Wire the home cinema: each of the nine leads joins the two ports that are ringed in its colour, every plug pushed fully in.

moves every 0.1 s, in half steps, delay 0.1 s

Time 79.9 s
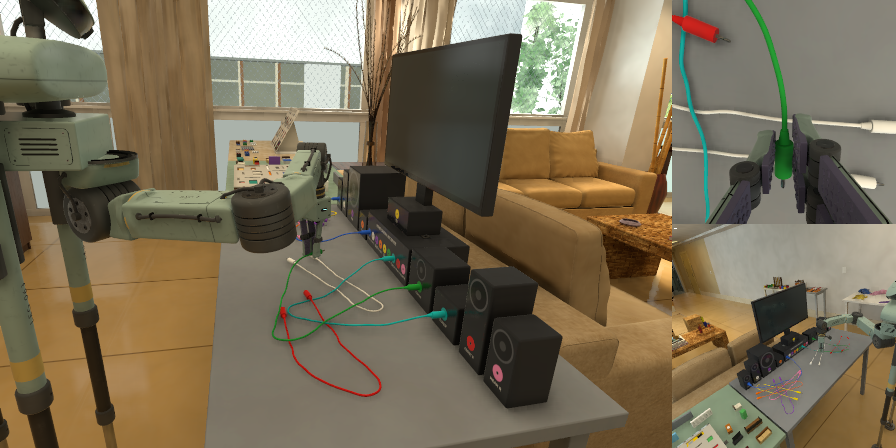C518 R493602508504600503439500579013e473552418

R609502555500556497500e522490580
R604506551500550497500e518498578
R593514542500540497500e513504571
R574524529500524497500e509510555
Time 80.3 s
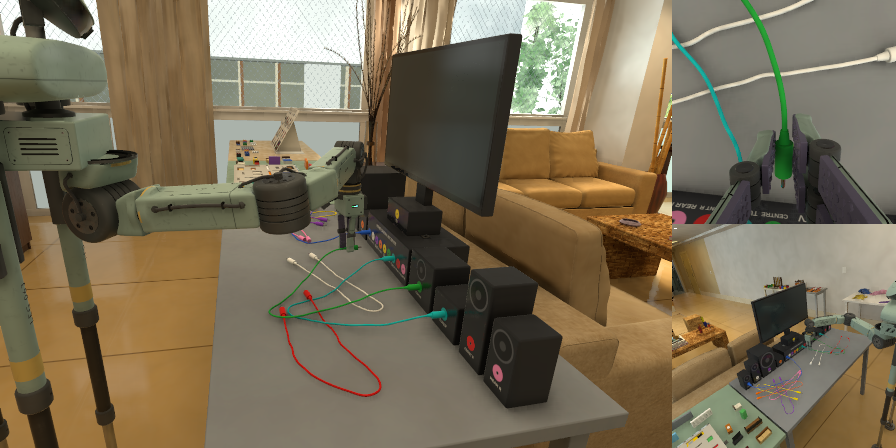C518 R513603518504600501468500595013e476551432

R557530519500512497500e506512540
R545526512
R536518506
R519508503
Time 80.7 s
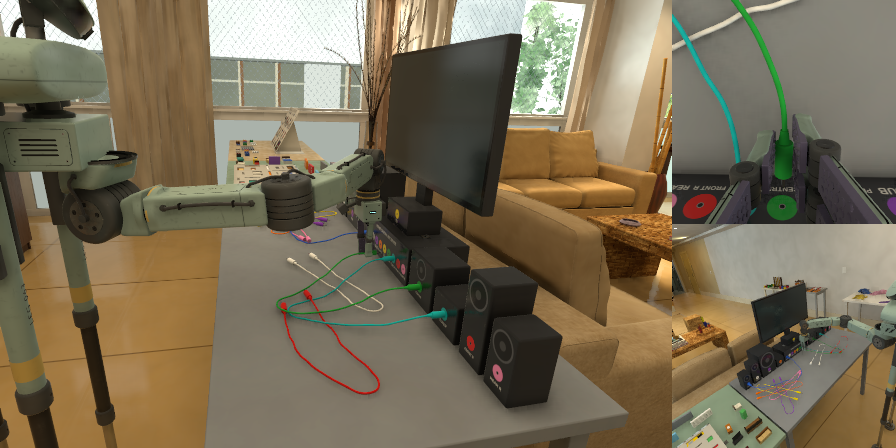C518 R526608522505600501476500597013e478553443

hold
hold
hold
R510500503
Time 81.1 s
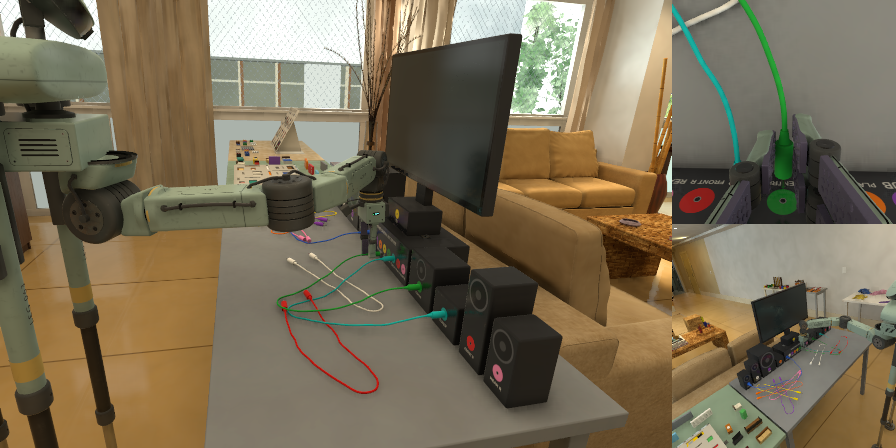C518 R527608522505600501476500597013e478554443

R516500506
R517500507
R518500505
R519500503
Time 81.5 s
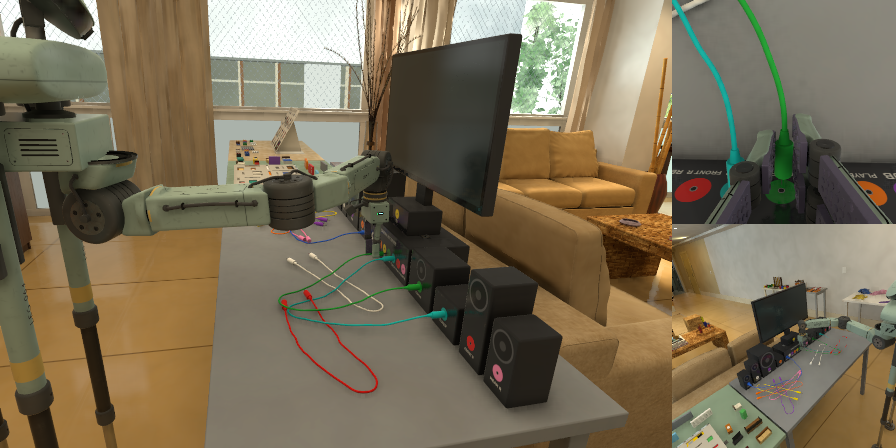C518 R530608523505600501476500597013e478554447

R521500505
R523500506
R525500507
R523500506
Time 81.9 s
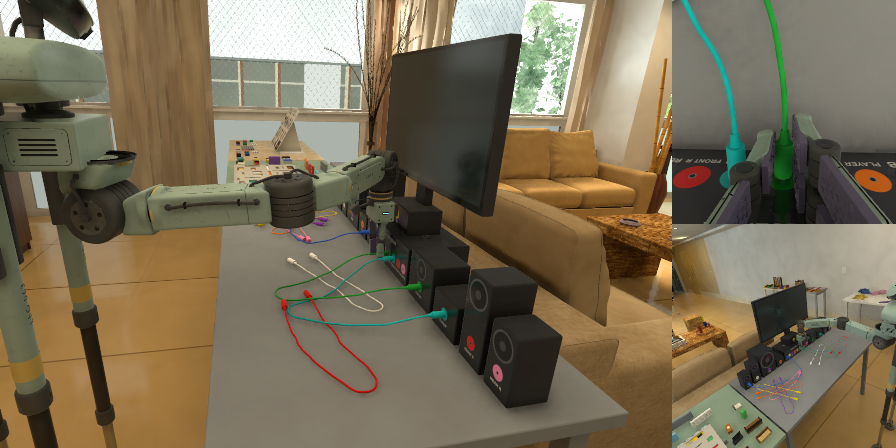C518 R533608523503600500476501597013e478554451

hold
hold
R507500503
R501500502504502495514
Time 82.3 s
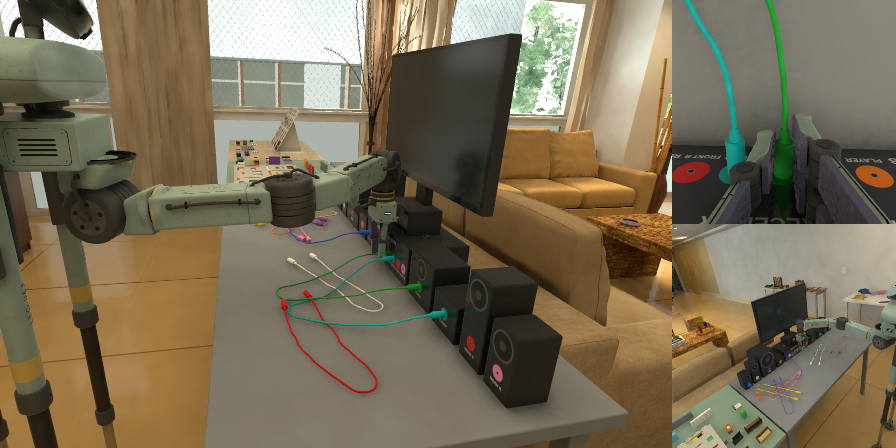C518 R534608524504600500476501597013e478554451

R500500500
hold
hold
R498496501
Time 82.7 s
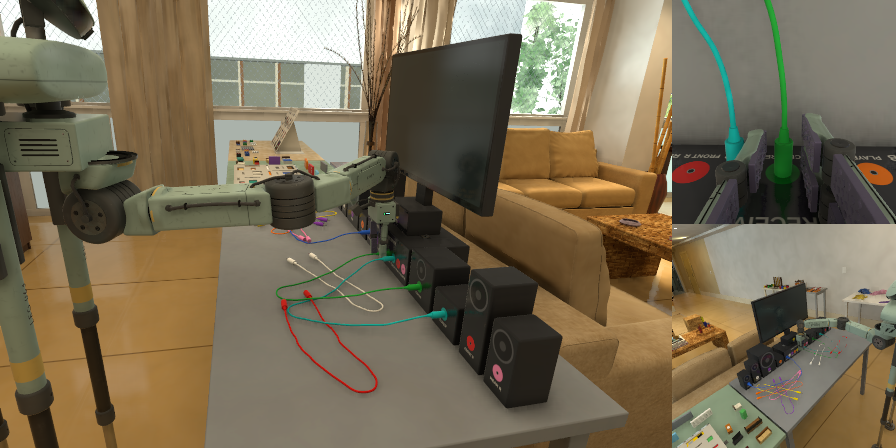C518 R534608524505600502476500597027e478555449

R494484499
R489468491e500476490
R483460465498506501500
R479464434498514501500
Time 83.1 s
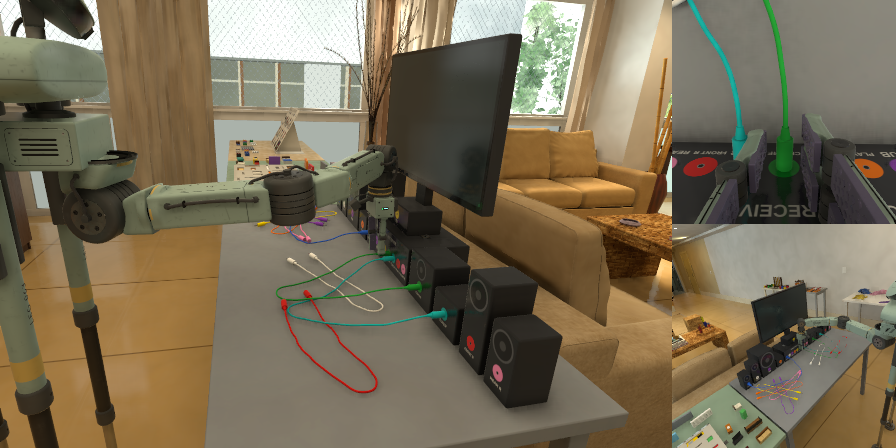C518 R532603522505600501477500597027e478552448

R478480406501520502500
R480492387501526502500e483492392
R478500378500528503500e475492391
R477500380498526504500e468500395
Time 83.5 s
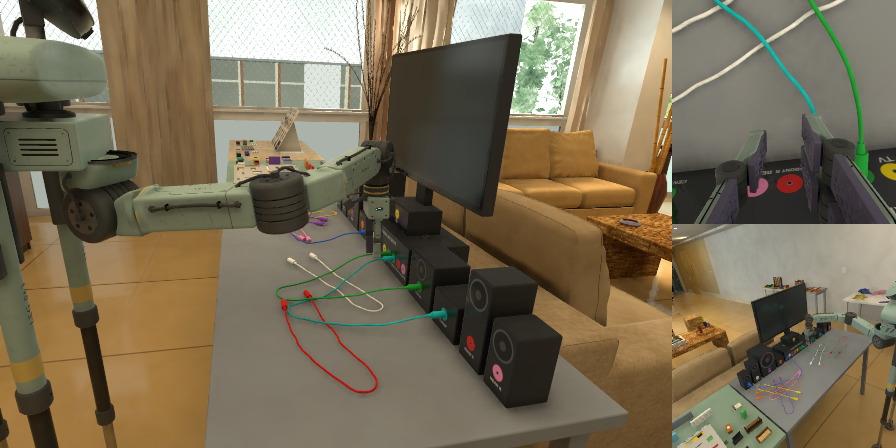C518 R527600498505600501496500600027e474549423

R478502378500526503500e463504399
R477502377500528503500e456500402
R478502378501528504500e449500406
R477500377501528504500
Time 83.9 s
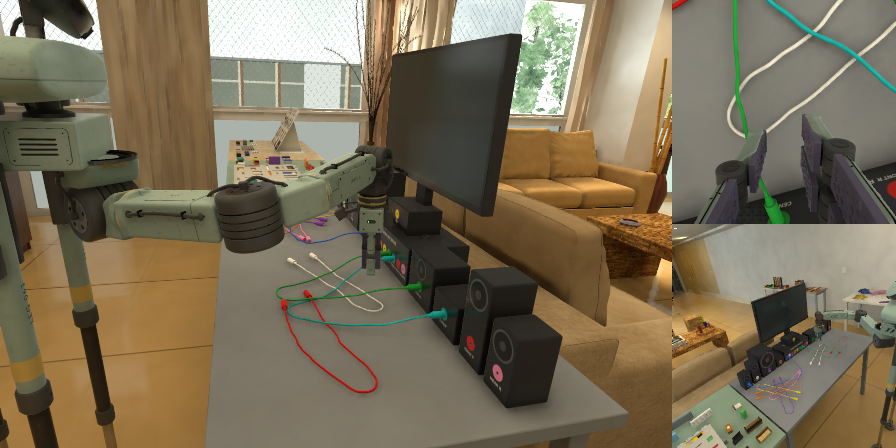C518 R522600472504600500516499599027e464549401

R478500378500528503500
R478502378500528503500
R478500381500526503500e437500432
R478500378500526503500e434494437
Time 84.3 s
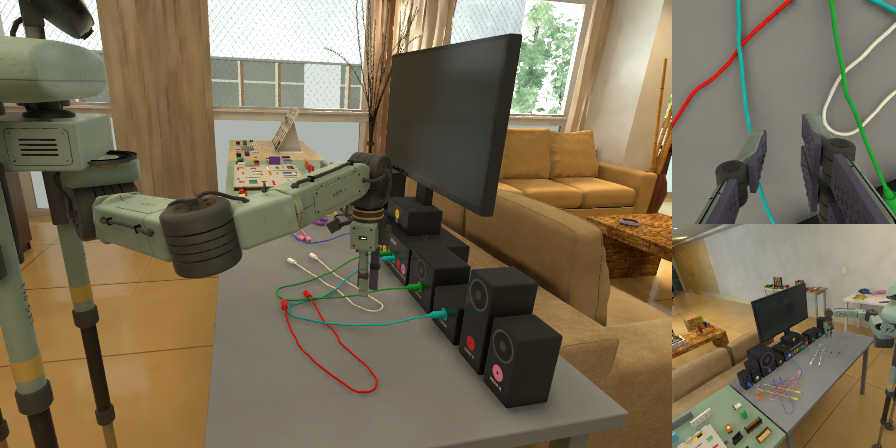C518 R517600449503600500533499594027e454551387

R478500381500526503500e433500442
R479502383500526503500e436506450
R480506384500526503500e437506456
R481514389500526503500e438508460
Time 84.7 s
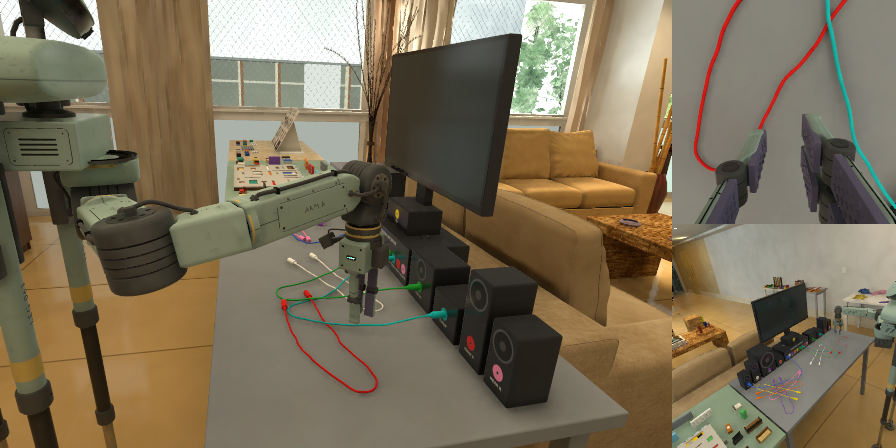C518 R512600420501600500553500585027e436552372

R481524403501522502500e445512467
R484530418500520500500
R489528439498516501500
R492520464498510501500
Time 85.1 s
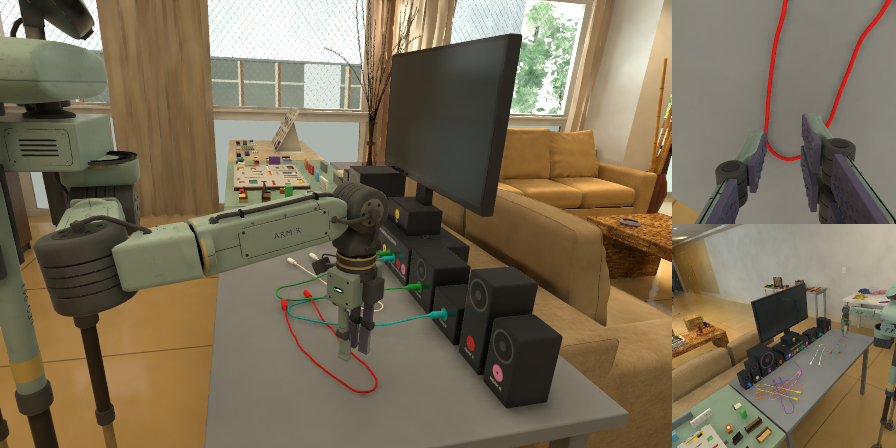C518 R508606402500600500566500576027e426555366

R497512485
R499504496
hold
hold
R501514502
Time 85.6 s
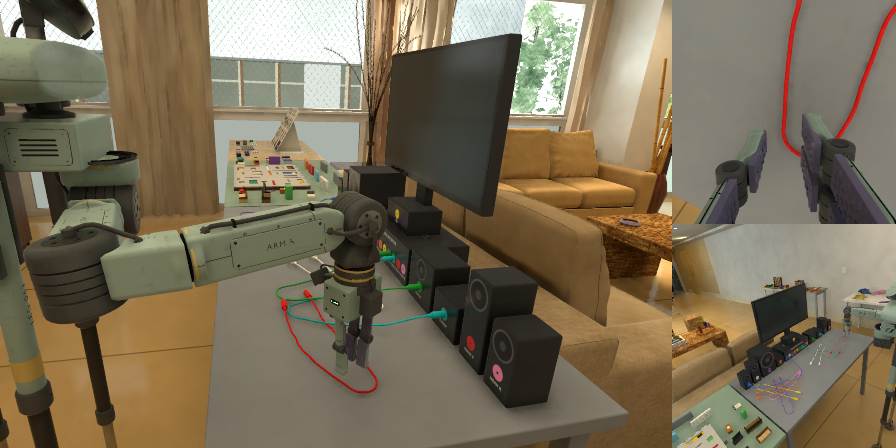C518 R508607399500600500567500574027e425556366

R501528502
R500538500
R500542500
R500536500e496514498
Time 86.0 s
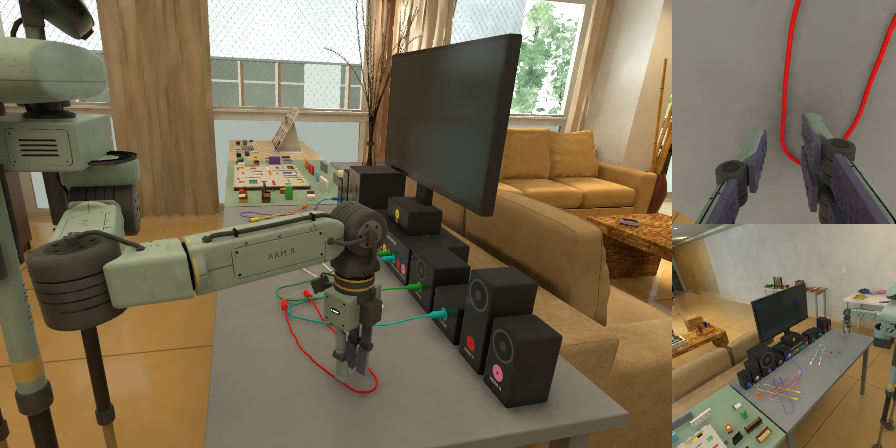C518 R508614399500600500567500574027e425560365

R500522500
R499510498
hold
R500504500500500500473
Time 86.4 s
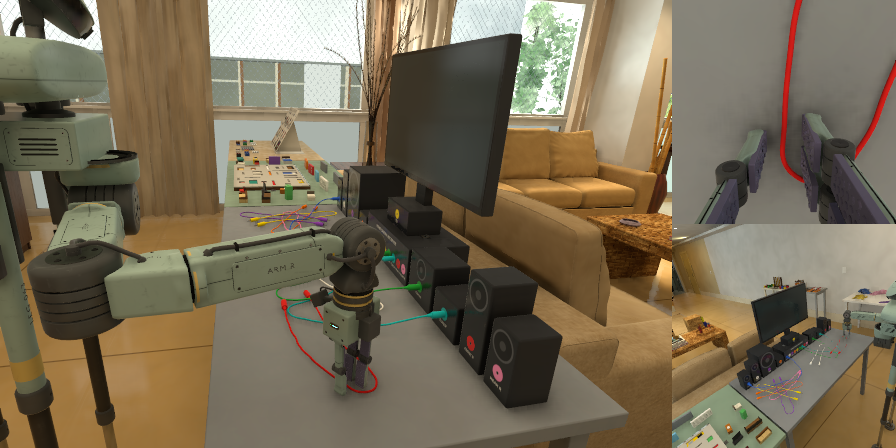C518 R508618400500600500567500574027e424561365

hold
hold
hold
hold
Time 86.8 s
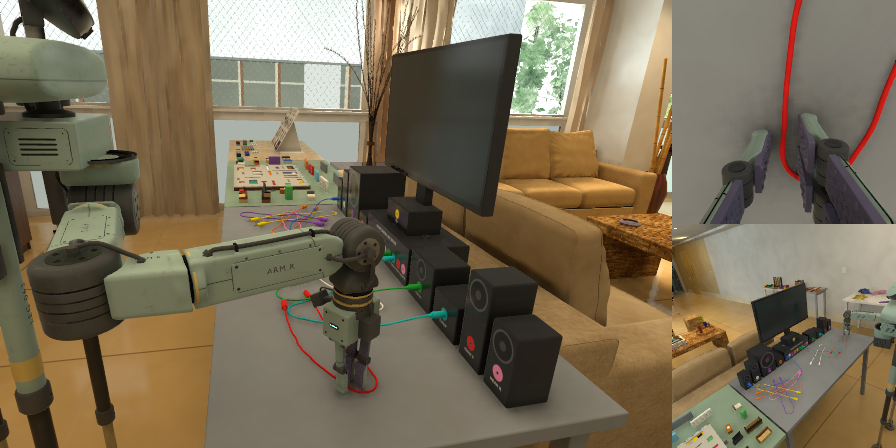C518 R508618400500600500567500574017e424561365

hold
hold
hold
hold
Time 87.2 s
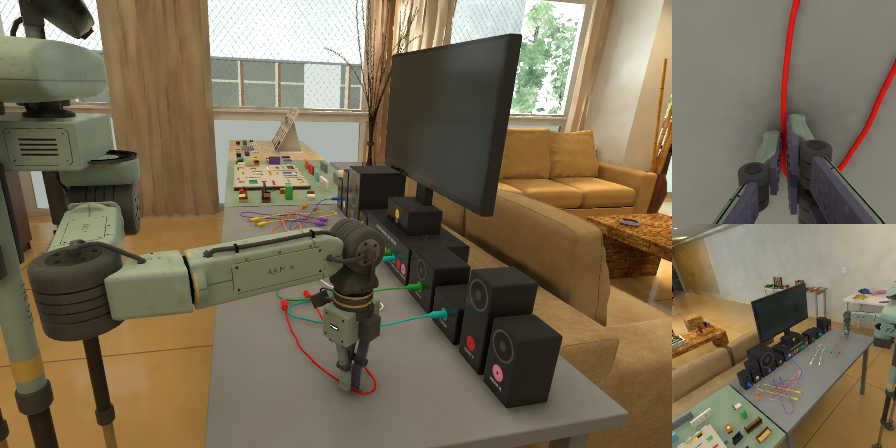C518 R508618400500600500567500574004e424561365

hold
hold
R499484508499496498500
R495464518497490495500
R492440530494486492500
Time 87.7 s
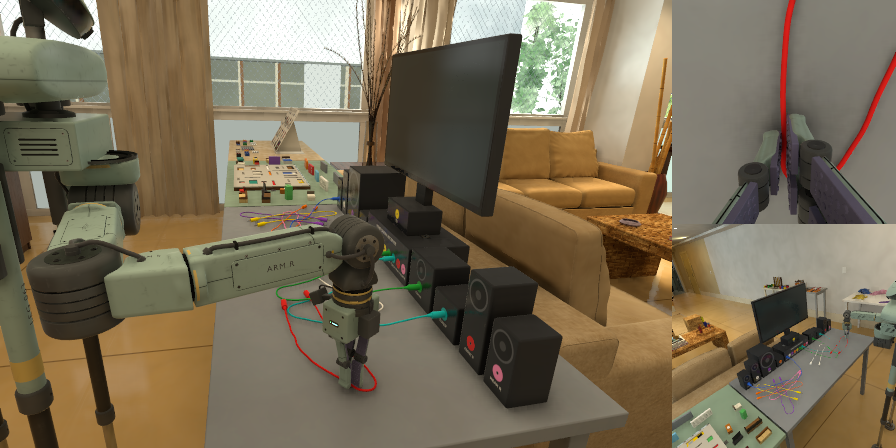C518 R507615402502600499564500577004e424559365

R491422540493482490500e500454503
R489412547493478490500e502444506
R488406550493476490500
R488406550492476489500
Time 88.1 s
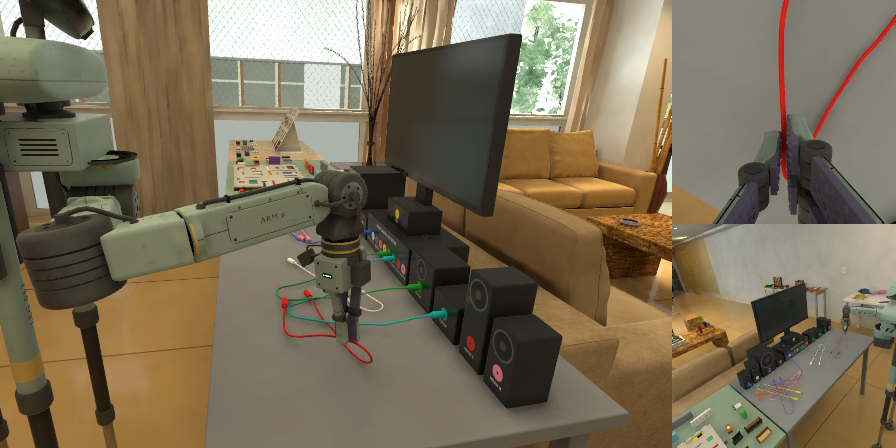C518 R505596411511599494551500586004e424549366

R488406550494474487500
R490408549495476489500e504452512
R490406549495476489500e505452514
R490404551495476486500e503454515
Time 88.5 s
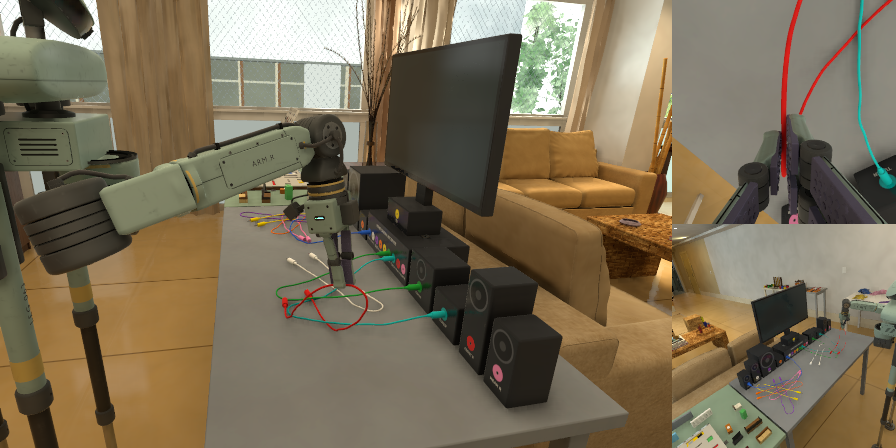C518 R503578421520598492537500593004e424541368

R490406551497476485500e503458515
R490404551498476487500e505458518
R488406550498476487500e508462519
R490404551498474487500e509462520
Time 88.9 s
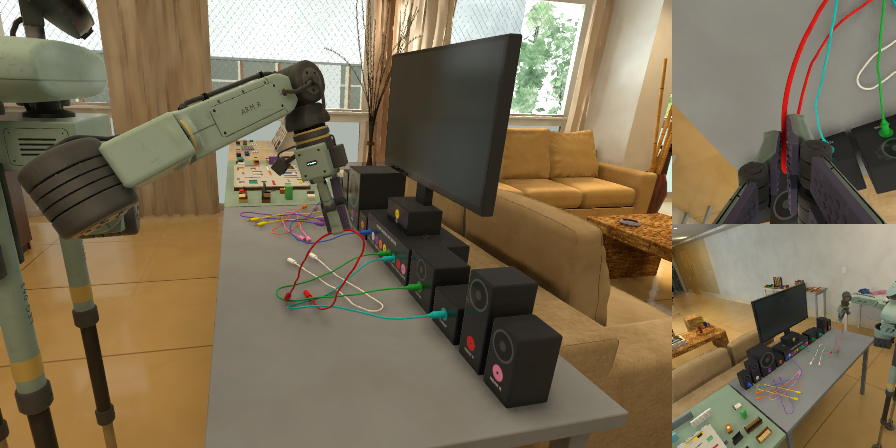C518 R501557432531595494519500598004e425532371

R490404551498476487500e508462521
R490404551500476486500e509464523
R488406550500476486500e509466523
R490406549501476484500e510466525
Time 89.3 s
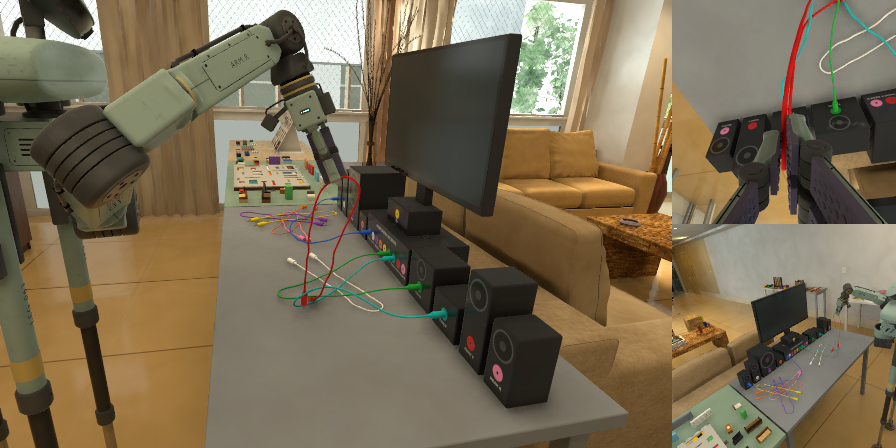C518 R498533444543590501498500600004e428521378

R490404551501476484500e511468526
R491402546501474484500e517474527
R495406531502474486500e522486524
R503430483504476488500
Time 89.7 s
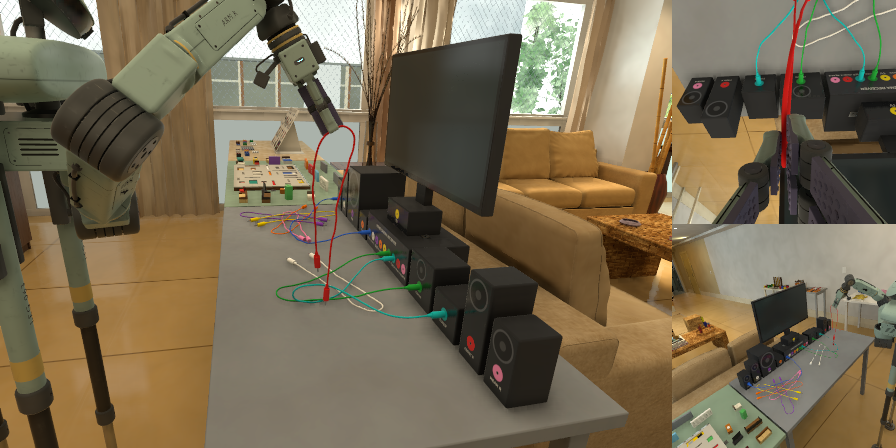C518 R496512454552585511479500598004e431515384

R513458432503478490500
R520484400502484496500
R523502396500488500500e479542463
R523510396498492501500e467528467
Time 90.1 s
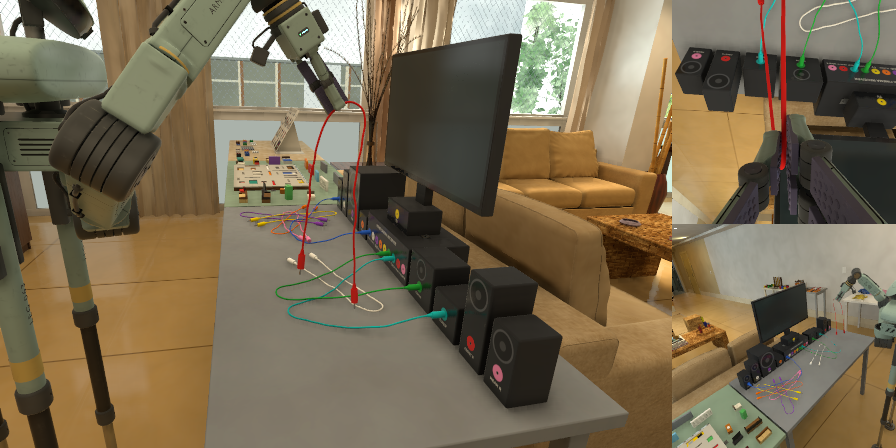C518 R499506438553582520467499594004e430522379

R522510392497492500500e464522469
R522508392499492498500e456512472
R522508392500492500500e462508478
R520508396500492500500e480514485
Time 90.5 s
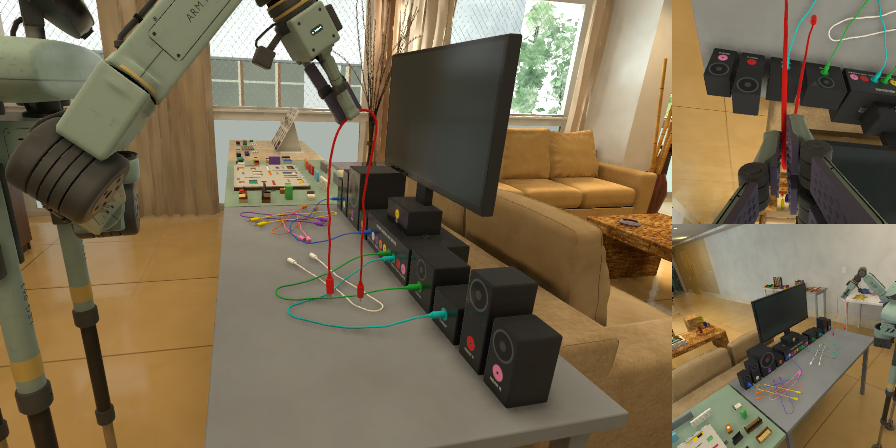C518 R504508412551583523459500591004e421527371

R519514399498490501500e490516490
R509536423496492505500e479510488
R493556459494494509500e471514483
R476570507491496511500e461508483
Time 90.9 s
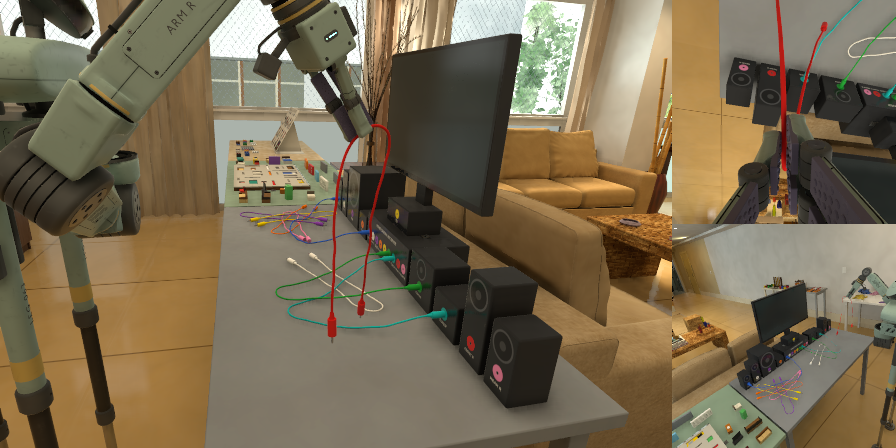C518 R505516396547585525454500589004e417530368

R467578547491498516500e459500487
R461578566491500519500e471502491
R461576569493500517500e487510492
R462578568493498517500e495514493
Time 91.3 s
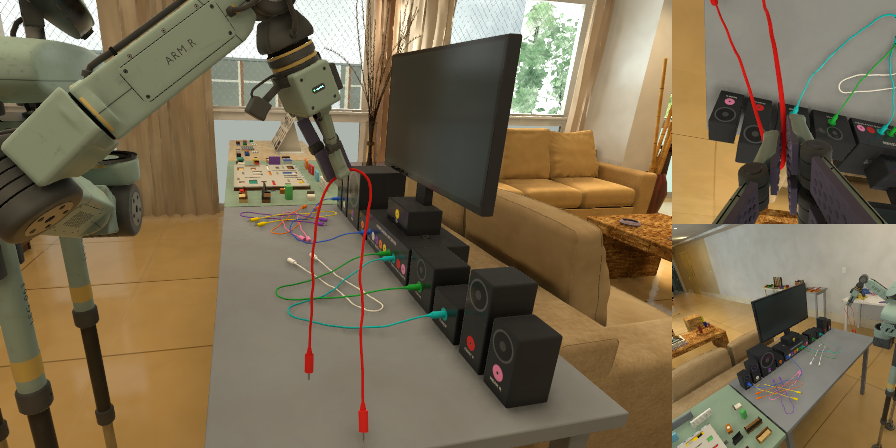C518 R499530406538590520453501588004e411531366

R461578569493498517500e502512496
R462574568493500515500e503508498
R462574568493500515500e508504501
R462574568493500515500e515502504
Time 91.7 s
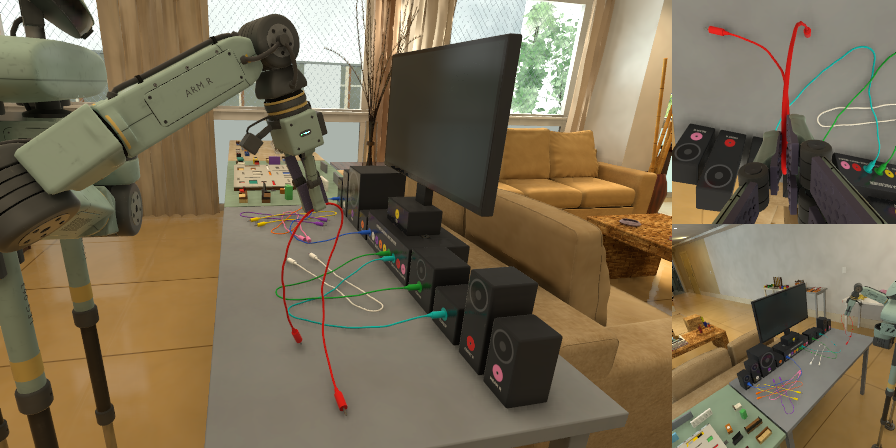C518 R491547421528595514453501588004e410533365

R461576569493500515500e521502505
R461576569493500515500e526498509
R462574568493500515500e531494513
R461574569493500515500e535492515
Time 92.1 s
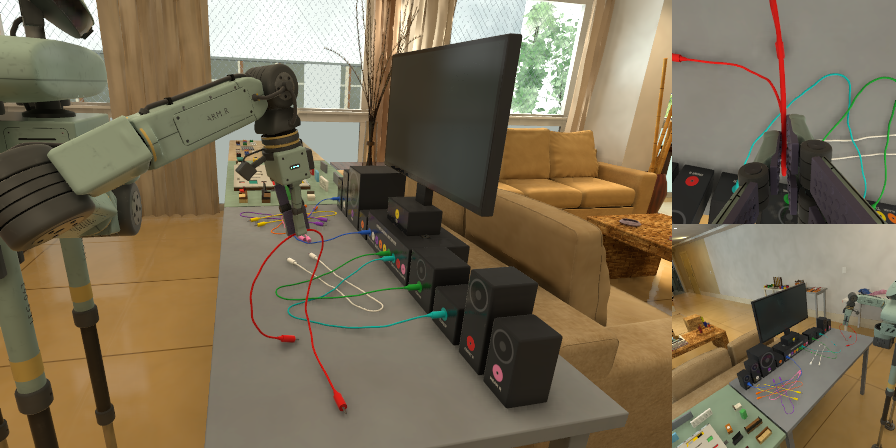C518 R482564436517598508453501588004e414533366

R461572569495500513500e547502518
R462572568495500513500e558514520
R463574570496500512500e560510526
R463572570497500510500
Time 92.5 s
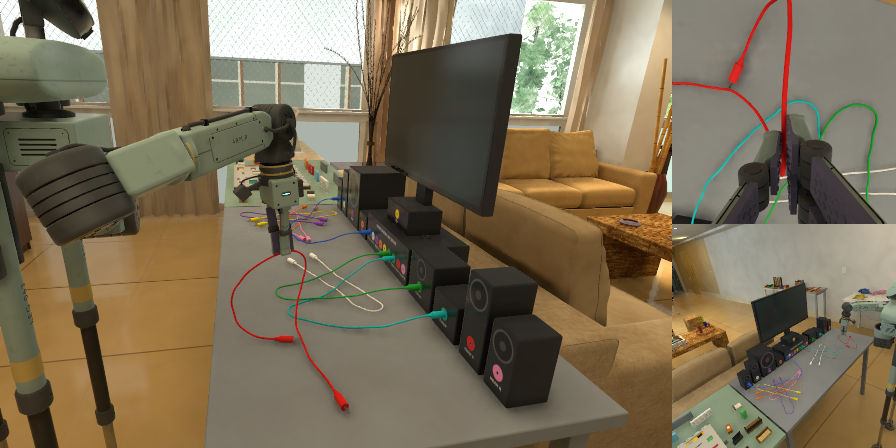C518 R474580451507600503453501588004e425533371

R461570569496498508500
R459570570497498507500
R462568571499500506500e564502546
R460568575e567502553
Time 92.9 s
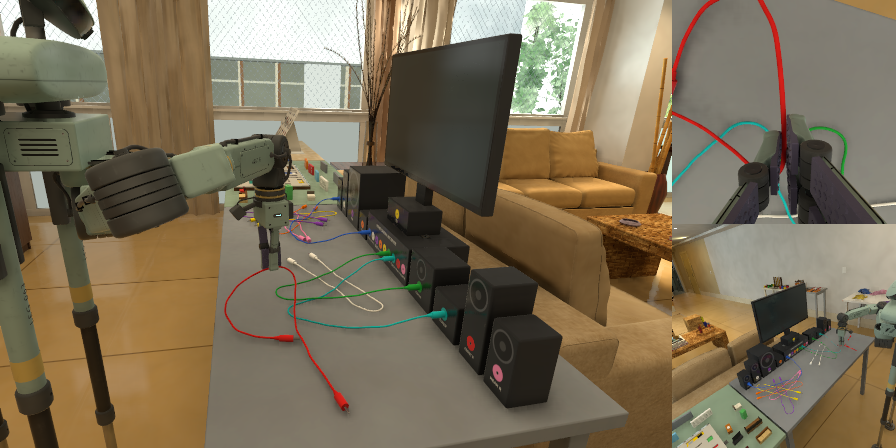C518 R464598469501600500453500588004e442534381

R460568575e567506561
R462564568e561512560
R466560563e558514562
R474546550
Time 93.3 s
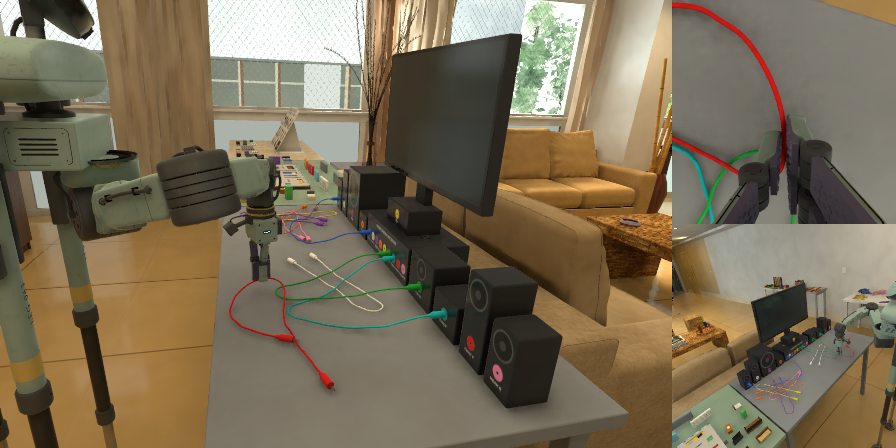C518 R456612484500600500453501588004e456536395

R482528534
R491512516
R498504504
hold
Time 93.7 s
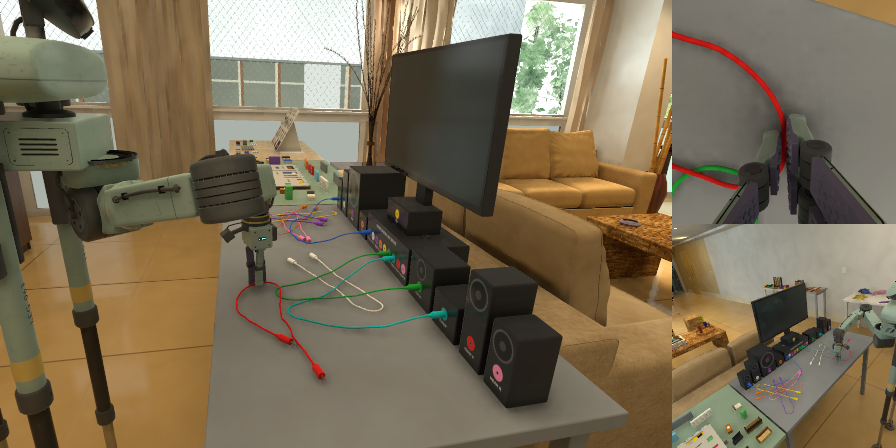C518 R454616489500600500453500588004e461537400

hold
R500498500498500501522
hold
R500500500500500500500
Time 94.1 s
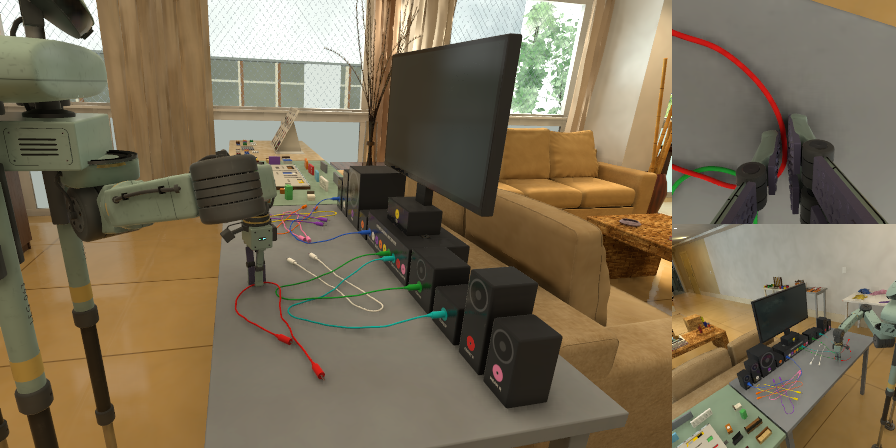C518 R454616489500600500453500588009e461537400

hold
hold
hold
hold
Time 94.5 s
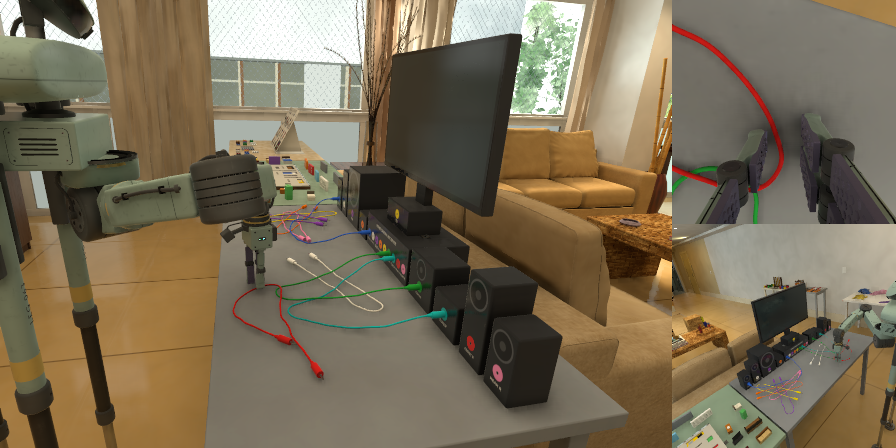C518 R454616488500600500453500588026e461537400

R500484500
R502466499
R511452478500514500500
R524448451500530500500
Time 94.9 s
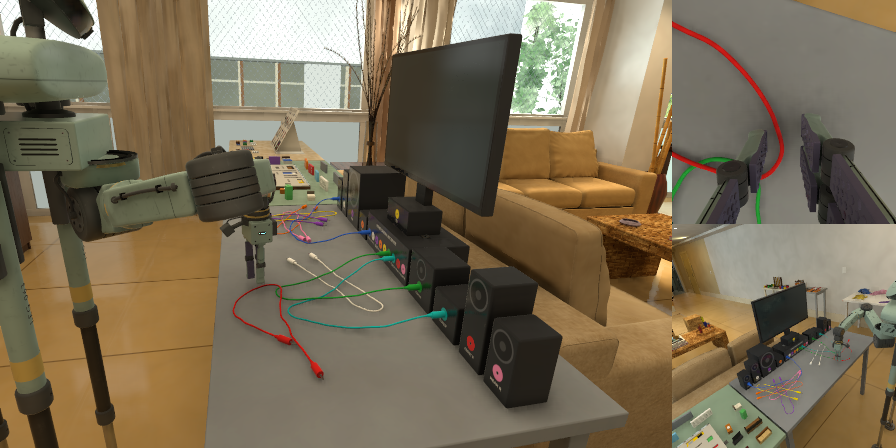C518 R454611488500600500454500589026e460536400

R540464425500546497500e430482424
R551486406500558497500e415486418
R555498393500564497500e409494422
R554500392499564498500e414500433
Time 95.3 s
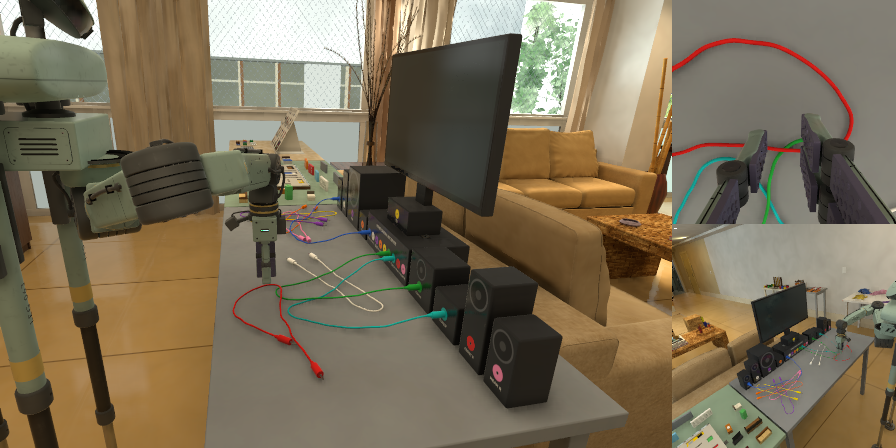C518 R465605467502600501495499600026e440532380

R555500393499564498500e420496449
R555500393498564497500e427494458
R555502391498566497500e434494468
R556502392498566497500e446508472
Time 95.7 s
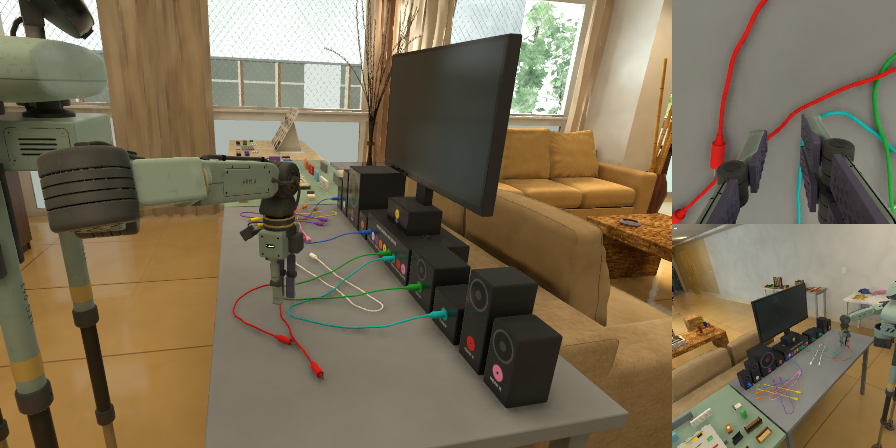C518 R475605447503600499537500593026e427532372

R555502393498564497500e462534473
R555502393496562498500
R550504401496556498500
R547508411496550498500
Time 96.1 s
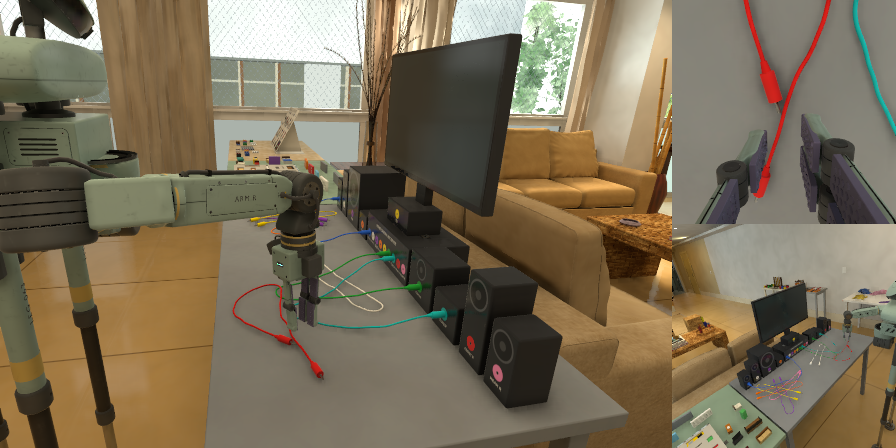C518 R488606421503600496579500561026e416537366

R536508433497534500500e493500497
R524506454499522498500
R513504476499512498500
hold
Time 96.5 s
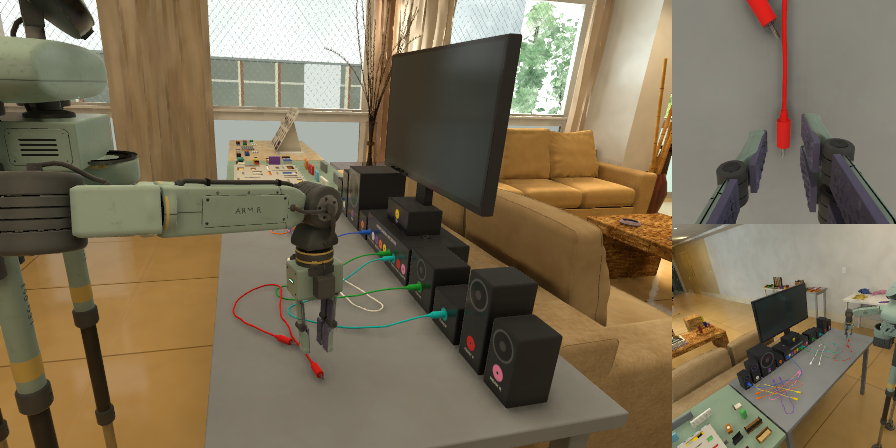C518 R493607410503600495589500545026e415538365

hold
hold
R498512504
R496528508
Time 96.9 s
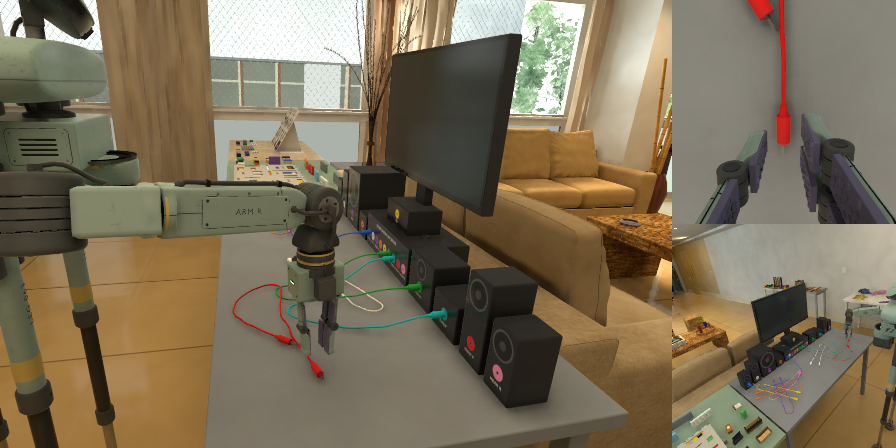C518 R493608410503600495589500545026e416538365

R496540508
R499542506
R500534503
R498524501e502506499
